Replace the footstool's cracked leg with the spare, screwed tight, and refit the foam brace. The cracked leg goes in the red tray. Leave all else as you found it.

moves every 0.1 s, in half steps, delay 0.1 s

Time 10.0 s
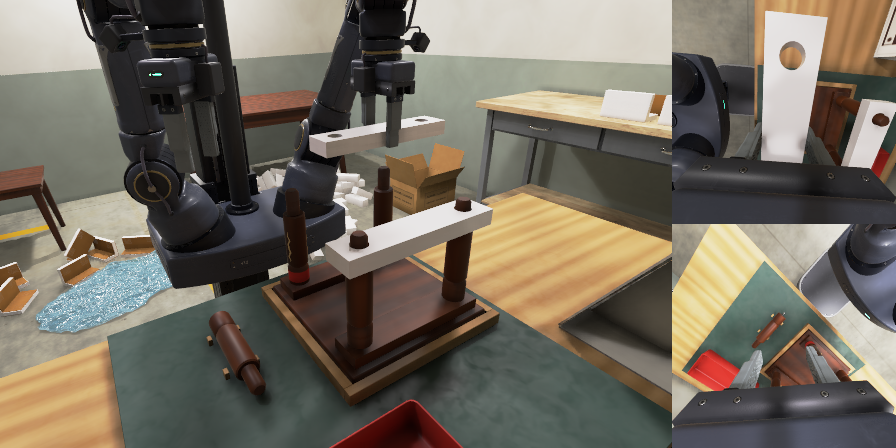C526 R453536377500600500517500599062e405478439 L519541418500600500553500415054e517484495

R571522547 L585478556
R569522547 L578480551
R569522547 L563484540
R564522544 L541490528
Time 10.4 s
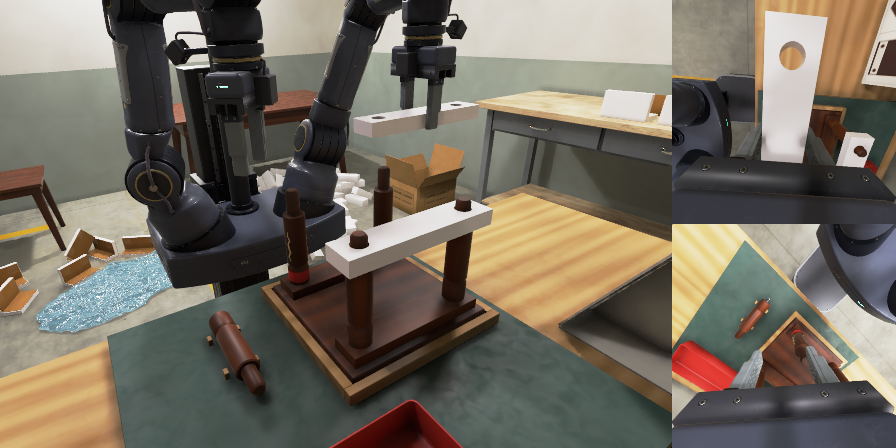C526 R468541386500600500517500599062e413479442 L537537430500600500553500415054e517484505

R552518536 L520494516
R536512525 L507496507
R517506515
hold
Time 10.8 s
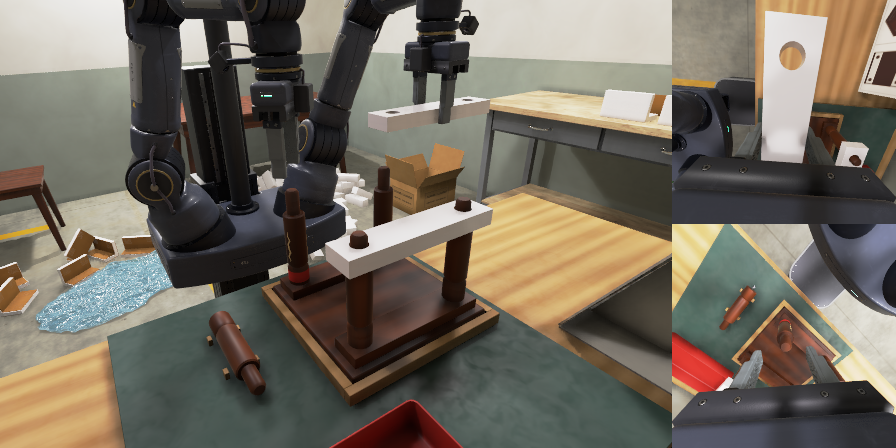C526 R479545393500600500517500599062e420480445 L541536432500600500553500415054e516484507

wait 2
R498498500
L496498501
hold
L494498501
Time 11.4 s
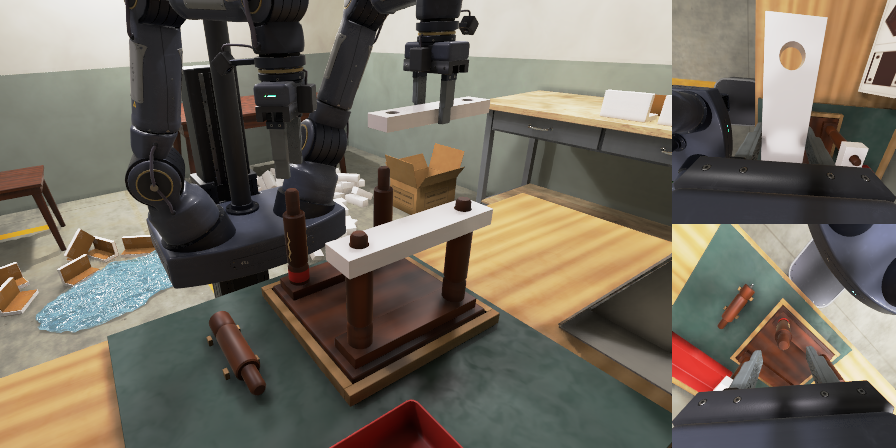C526 R479545393500600500517500599062e421480446 L541536432500600500553500415054e516484506

hold
hold
hold
R496508501
R496522501
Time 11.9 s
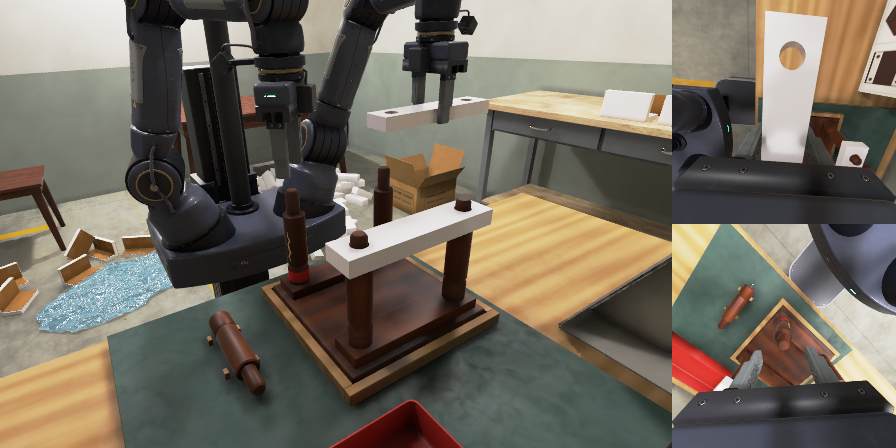C526 R479545393500600500517500599062e421480446 L541536432500600500553500415054e516484507

R496542501
R498558500e518504507
R498564500e522506506
R498562500e518506500
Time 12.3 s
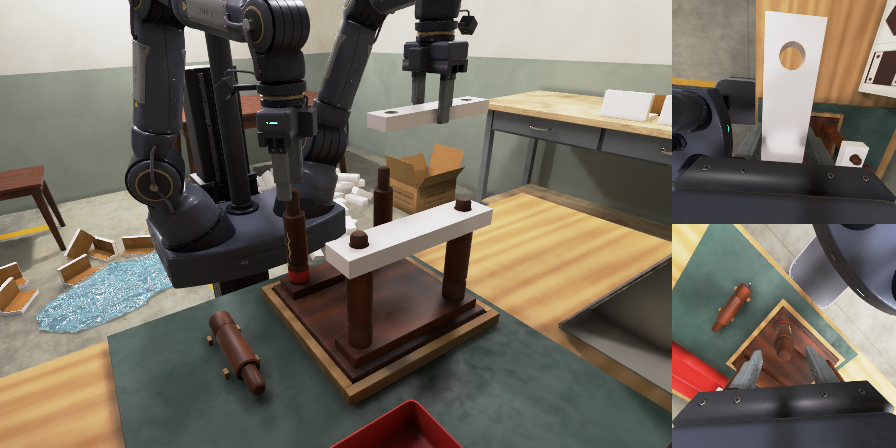C526 R479555393500600500517500599062e423481446 L541536432500600500553500415054e516484507

R496560501
R496554501
R498540502
R498528502
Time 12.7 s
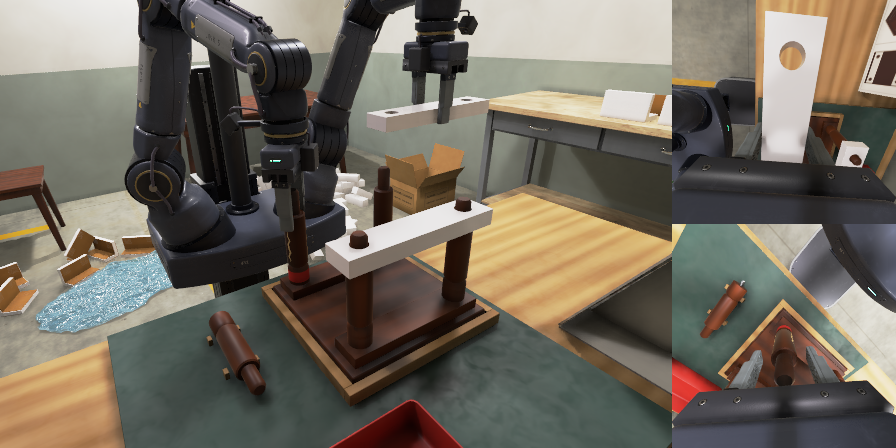C526 R479567393500600500517500599062e427482446 L541536432500600500553500415054e516484507

hold
R498502500
hold
R498500500500500500462
hold
R496498501
hold
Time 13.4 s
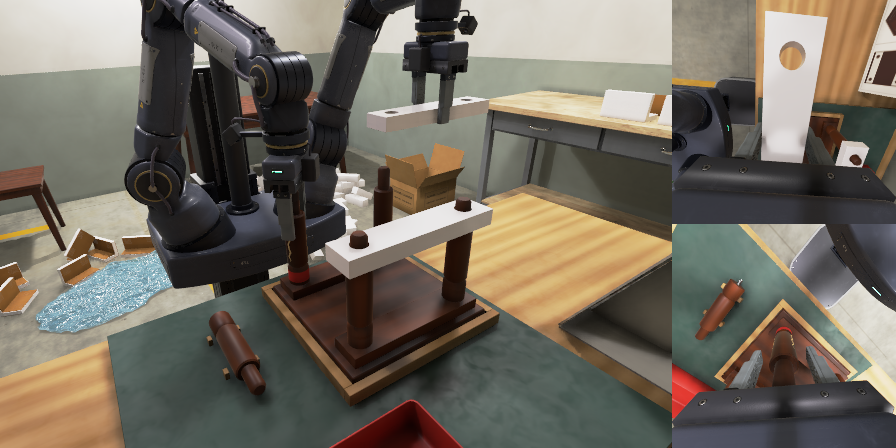C526 R479570393500600500517500599062e428482445 L541536432500600500553500415054e516484507

hold
hold
hold
hold
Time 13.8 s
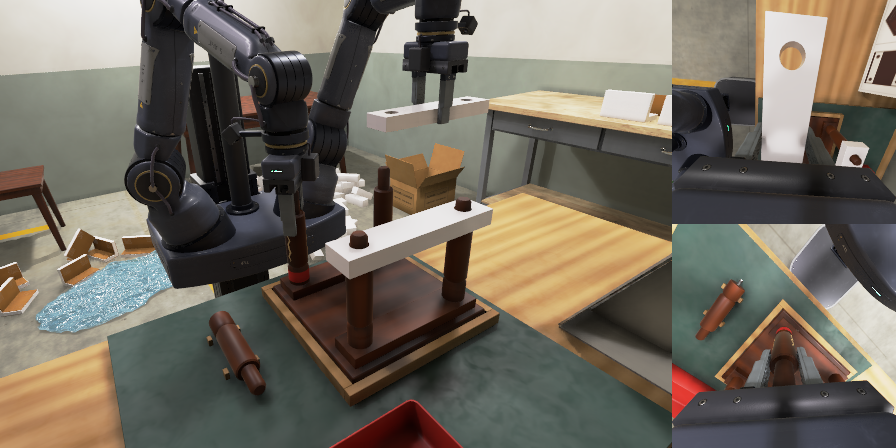C526 R479570393500600500517500599035e428482446 L541536432500600500553500415054e516484507

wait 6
R498498500500466500500
R498500500500430500500
R498500500500402500500
R498500500500392500500
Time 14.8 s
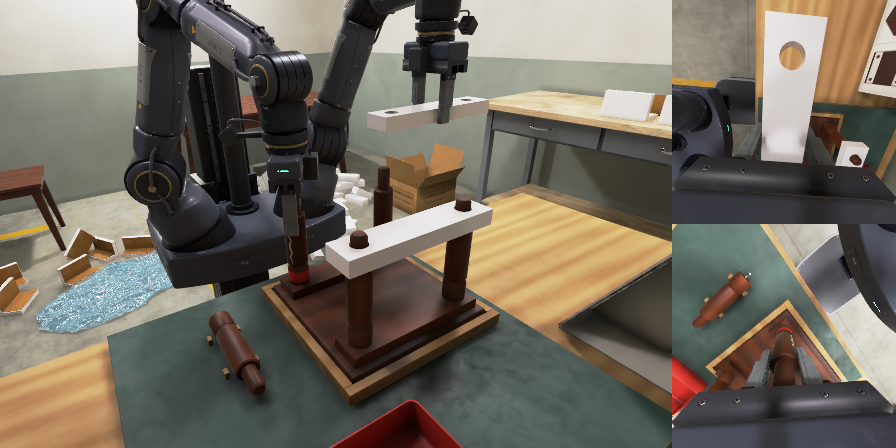C526 R479570393500600500493500600035e426482443 L541536432500600500553500415054e516484507

R498500500500386500500
R496500501500386500500
R496500503500388500500
R496500503500386500500
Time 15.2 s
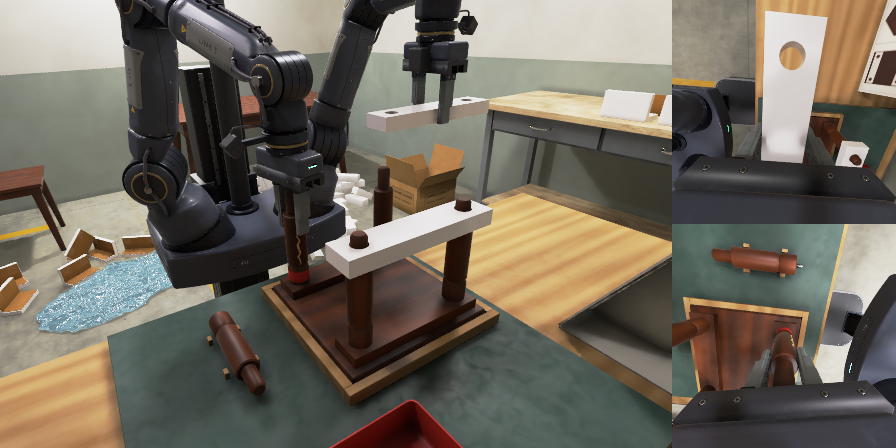C526 R479570393500600500424500564035e421481436 L541536432500600500553500415054e516484507

R496500503500386500500
R496500503500386500500
R495500503500386500500
R495500503500388500500
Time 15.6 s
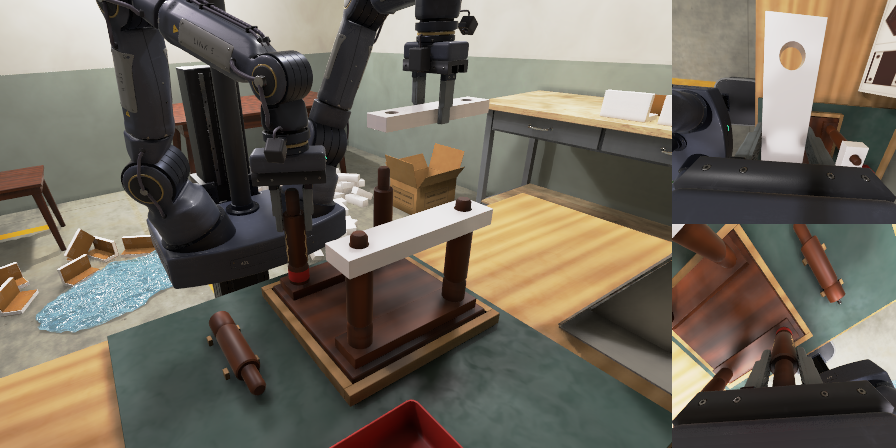C526 R479570393500600499401500486035e416481430 L541536432500600500553500415054e516484507

R495500503500388500500
R493500504500386502500e492502483
R493500504500386502500e493502485
R492500502500386502500e492504483
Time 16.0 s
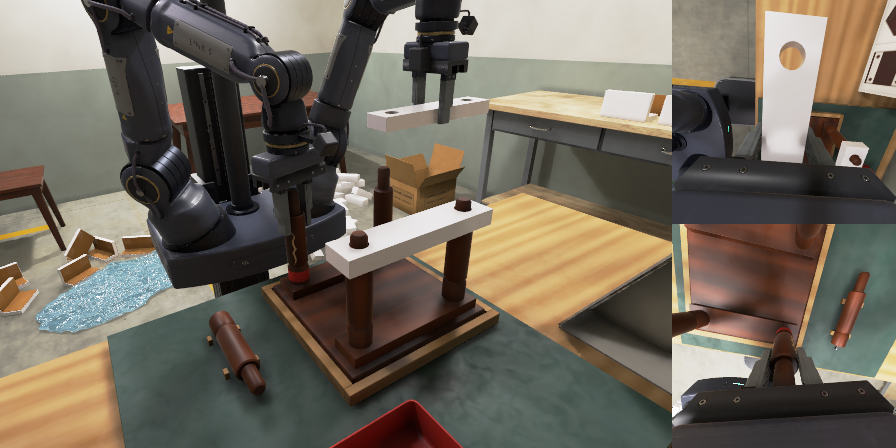C526 R480570393501600500442500418035e414482426 L541536432500600500553500415054e516484507

R492500502500388502500
R492500502500386502500
R492500500500388502500
R492500500498388502500
